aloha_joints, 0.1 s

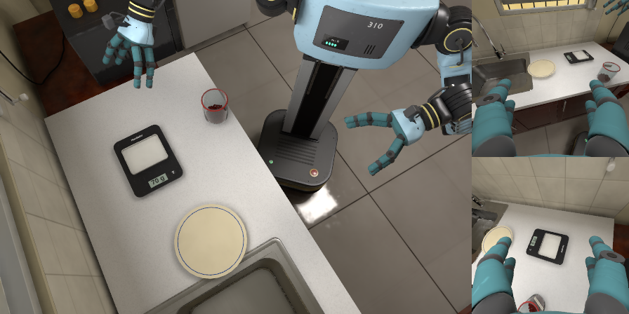R joints 57 134 -50 123 -77 48 -58, 382 -540 1230, 66 -21 -72, -44 -88 -15, 112, tips 19 -66 131, 19 66 131, -19 66 131, -19 -66 131. L joints 20 32 -6 144 -113 80 -94, 412 71 1198, 48 -75 -44, -85 -52 -5, 112, tips 19 66 131, 19 -66 131, -19 -66 131, -19 66 131. Torso joints 780. Camera 790 -138 1895, -35 -10 -93, -27 96 0
[0.342, 0.564, -0.112, 2.508, -1.968, 1.396, -1.647, 1.00, 0.019, 0.066, 0.131, 0.019, -0.066, 0.131, -0.019, -0.066, 0.131, -0.019, 0.066, 0.131, 1.002, 2.336, -0.879, 2.140, -1.344, 0.834, -1.016, 1.00, 0.019, -0.066, 0.131, 0.019, 0.066, 0.131, -0.019, 0.066, 0.131, -0.019, -0.066, 0.131, 0.780]

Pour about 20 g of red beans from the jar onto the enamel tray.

[0.343, 0.565, -0.110, 2.508, -1.966, 1.397, -1.646, 1.00, 0.019, 0.066, 0.131, 0.019, -0.066, 0.131, -0.019, -0.066, 0.131, -0.019, 0.066, 0.131, 0.974, 2.368, -1.004, 2.211, -1.651, 0.594, -0.941, 1.00, 0.019, -0.066, 0.131, 0.019, 0.066, 0.131, -0.019, 0.066, 0.131, -0.019, -0.066, 0.131, 0.780]
